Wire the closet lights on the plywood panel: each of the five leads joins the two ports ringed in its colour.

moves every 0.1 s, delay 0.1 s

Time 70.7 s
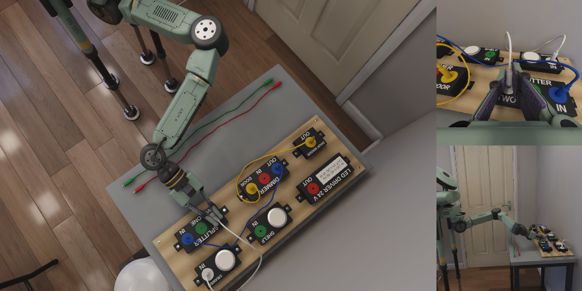C575 R493731260567540437432499427010e490691379

R494505506
R496508504
R498512502
R499514501
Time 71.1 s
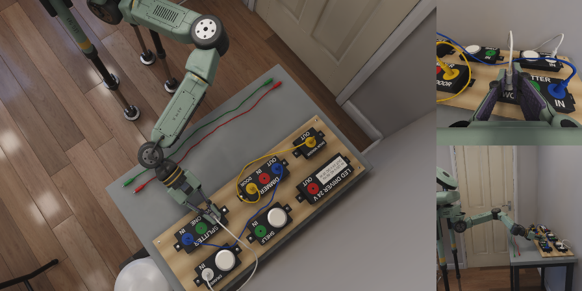C575 R492731261567539437432500427011e491691379

R499516501
R499514501
R499512501
R499506501
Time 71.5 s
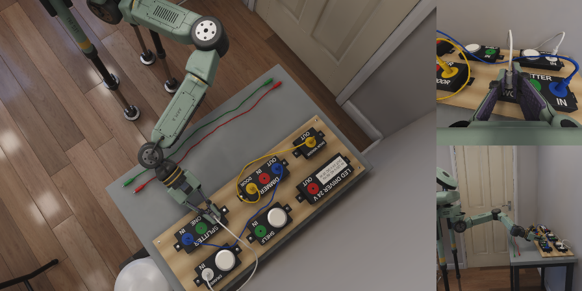C575 R492733261568538437432500427011e491693379

R499499501e499492501
R499498501
hold
hold
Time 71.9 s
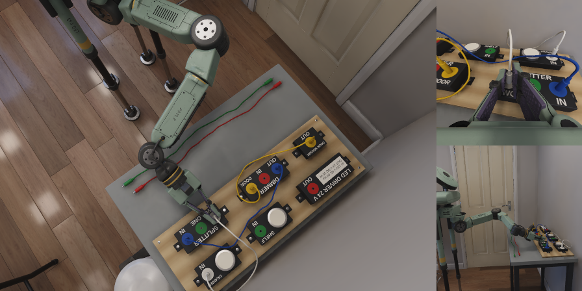C575 R492732261567540438432500427011e490691379

R499499501500500500511
hold
R499500501
hold
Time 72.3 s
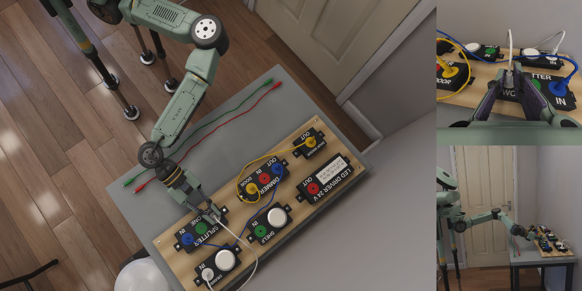C575 R491732262567540438432500427019e490691379

hold
R499499501
R494493505
R488485510
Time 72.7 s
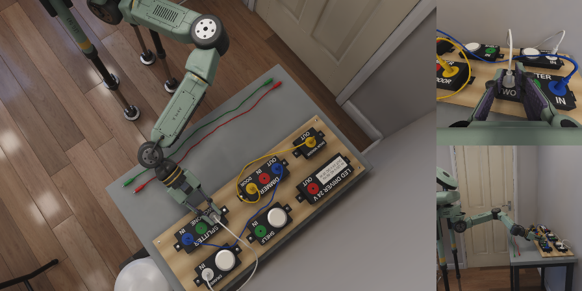C575 R491732262567540438432500427022e490691379

R483474514
R481463515502498501500
R479452514506489507500
R476446512509481513500e472467474
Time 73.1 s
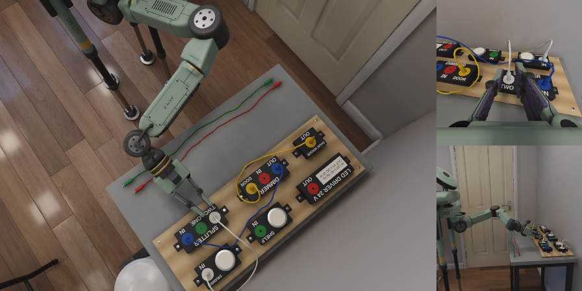C575 R485722267567541439433500426022e490685381

R470448510511477517500
R467455510511475519500
R462467511510474521500
R458481511508474521500
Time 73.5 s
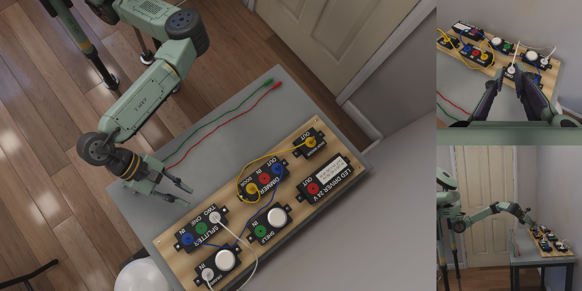C575 R471699273569567472463499407022e477673369

R459498511505474521500e465492473
R461511511503474522500e472489482
R465520510501474522500e485495491
R468527510499474522524e498508494
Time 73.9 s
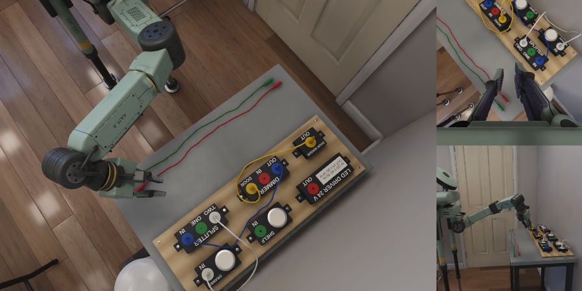C575 R454699278549587500500500400022e462669357

R471536509496474521500e512518499
R475540509494475521500e522517508
R478542509493477520500e528518514
R481545508492478518500
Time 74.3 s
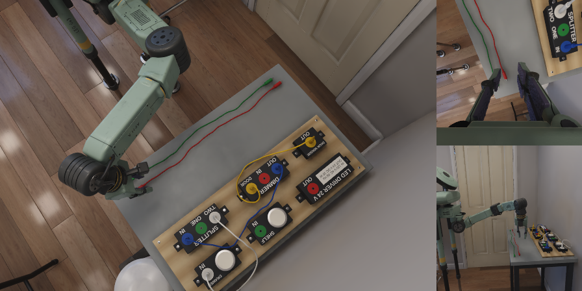C575 R442714282518598507536500407037e465673357

R485543506493481515500
R489538505493485512500
R494530503495491508500
R498521501497496504500
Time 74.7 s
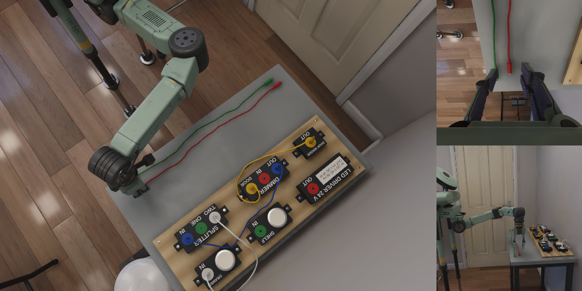C575 R436731284498600499559500419046e477684364

R499512500499498502500
R500506500
hold
hold
